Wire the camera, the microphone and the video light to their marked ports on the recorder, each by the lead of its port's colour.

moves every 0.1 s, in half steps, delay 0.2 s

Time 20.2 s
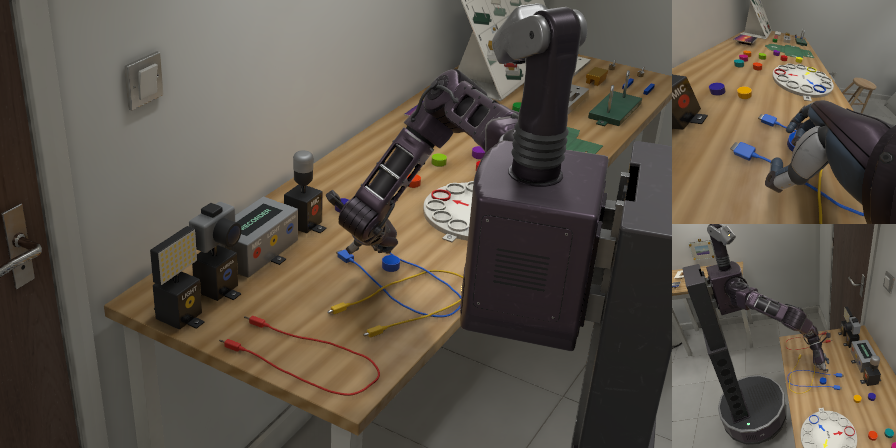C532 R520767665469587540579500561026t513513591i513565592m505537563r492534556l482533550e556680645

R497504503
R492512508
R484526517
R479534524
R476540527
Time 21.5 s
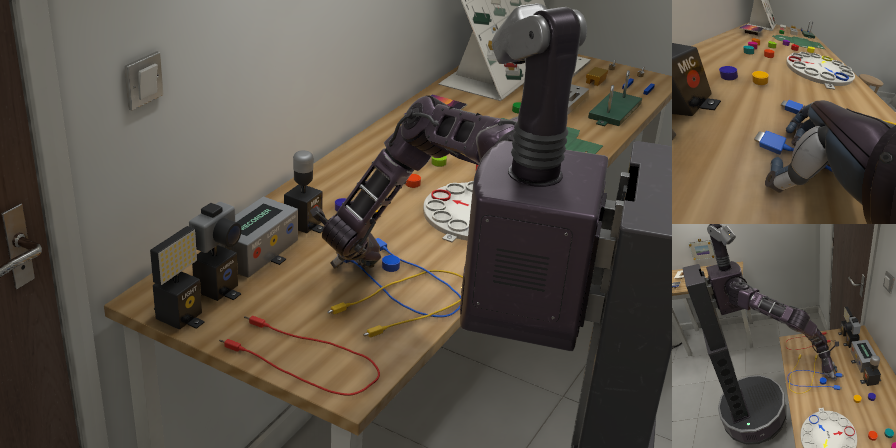C532 R513781674469587539579500561026t513513591i513565592m505537563r492534556l482533550e546691640

R498504499
R498502499
Ri499501501
hold
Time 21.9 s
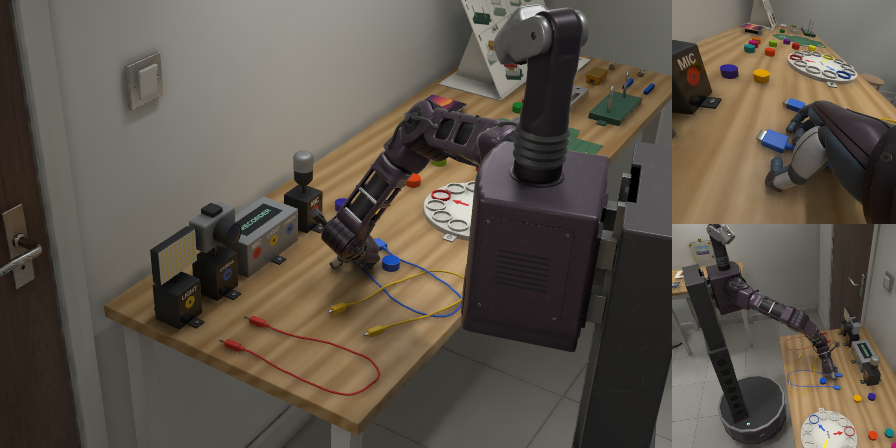C532 R513782674469586539579501561025t514513590i514565591m505537563r492534556l482533550e545692639

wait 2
R500498500t500505500i500496501
R500496500
R499496497i500495500e512506503
R498496495i501495500e510508502
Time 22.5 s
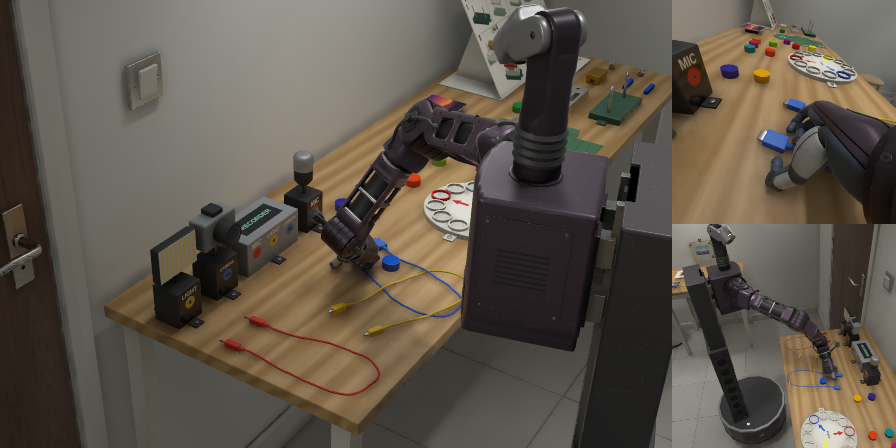C532 R512782674469587539579500561024t513514590i513565591m505537563r492534556l482533550e545691639

R500498496i501495500e506506501
Rt501501500i501495500e500502500
Rt501503500i501495500
Rt501504500i501495500
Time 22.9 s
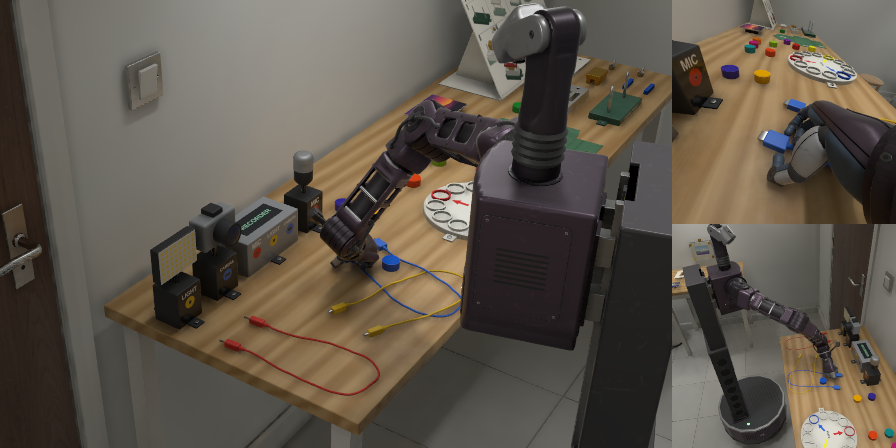C532 R512782674469587539579500561017t513518590i514558592m505537563r492534556l482533550e547692640

Rt500504500i500495500
Rt500504500i500495500
Rt500504498i500495497m500500499
Rt501516493i503485490m500500497r500500498l501500498
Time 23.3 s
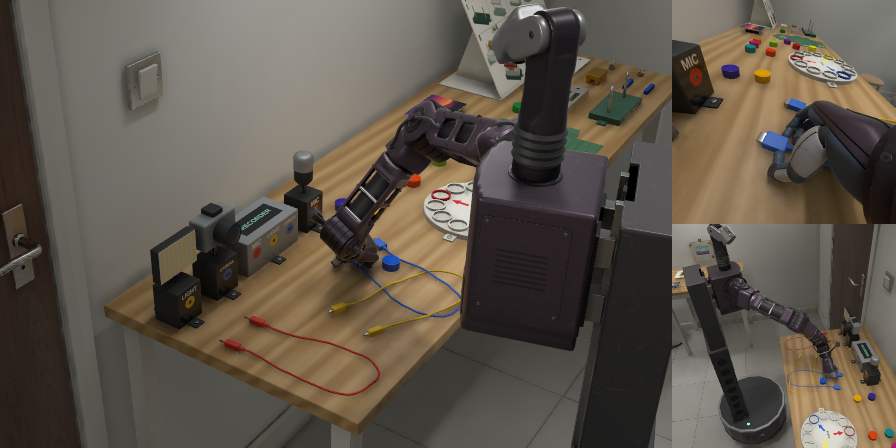C532 R512782674469587539579500561010t514522591i515552592m505537563r492534556l482533550e547692640

Rt504526485i506477481
R501498498t504528482i507475478m500500497r500500497l501500498
R501492498t504529481i506473477m500500497l501500498
R501486498t503529480r500500498
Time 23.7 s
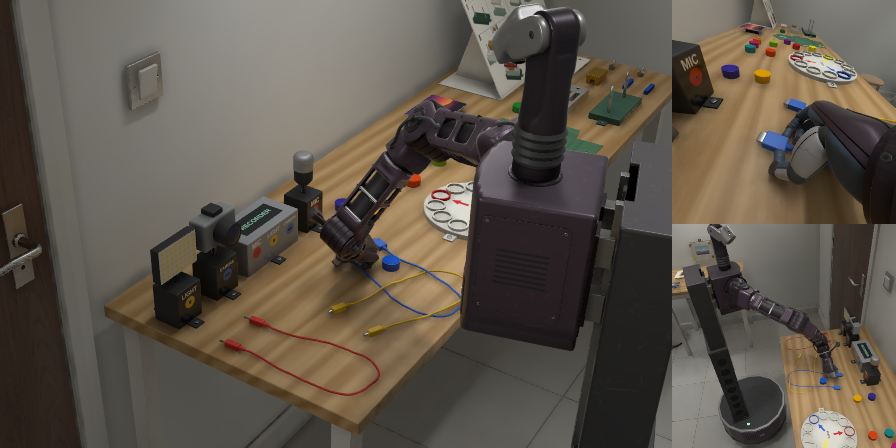C532 R512782674469587539579500561009t514523591i515552592m505537560r492534554l482533549e547692640

R501478498i507472477m500500497r500500498l500500498
R501470498i507472476r500500498l500500498
R501464498
R501460498m500500498r500500498l500500498
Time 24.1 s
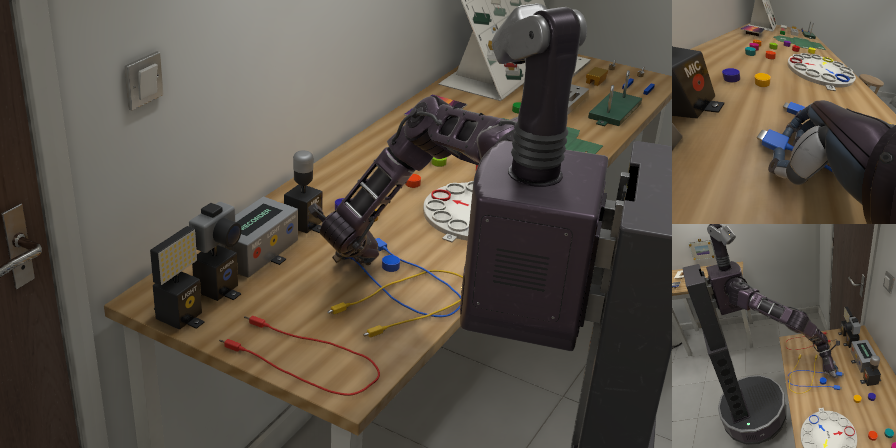C532 R512780674469587539579501561008t515525591i515553592m505537557r492534552l483533547e548691640

R501472498
hold
Ri507471475m500501498r500501498l500501499
hold
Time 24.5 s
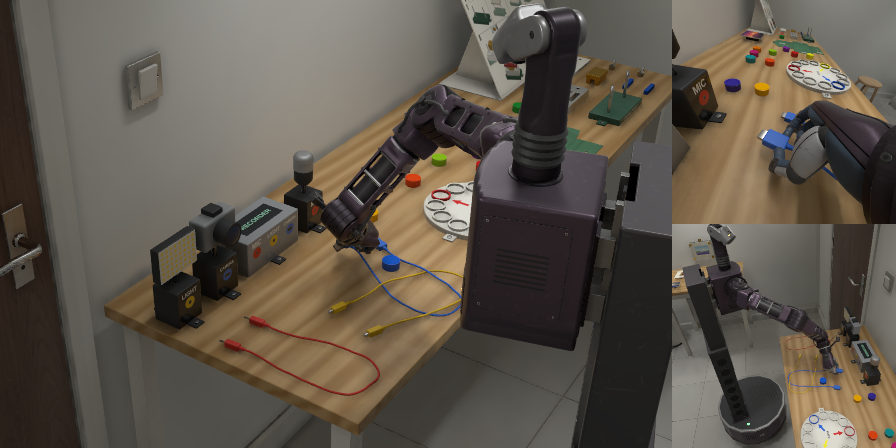C532 R512773674469587539579501561008t516525591i515554592m505537554r492534549l482533544e550687642

hold
R501498498m500496505l502498502
hold
Rm500496505
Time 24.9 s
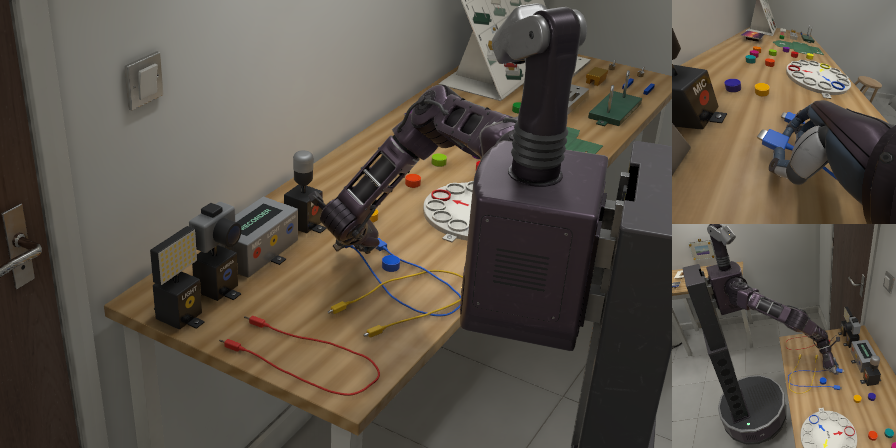C532 R512773674469587539579500561008t516525591i515554592m505538553r492535548l482534543e550686642

Rm500496505
Rm500496505
Rm500497504
hold
